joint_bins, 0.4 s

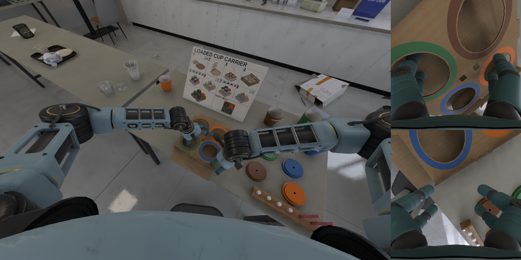R joints 83 37 -109 130 -119 80 -30, 336 -100 92, 16 -6 -99, 60 -78 14, 64, tips 19 -40 124, 19 40 124, -19 40 124, -19 -40 123. L joints 70 33 -99 99 -116 51 13, 468 25 43, 20 -34 -92, 47 -79 39, 112, tips 19 66 131, 19 -66 131, -19 -65 132, -19 66 131. Torso joints 737. Base. Head 6 56. Camera 125 6 631, 55 6 -83, 10 -100 0

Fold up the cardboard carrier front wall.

110 99 138 117 136 144 195 145 128 128 128 128 128 128 128 128 128 128 128 128 121 126 134 131 97 143 194 255 128 128 128 128 128 128 128 128 128 128 128 128 128 128 128 128 128 128
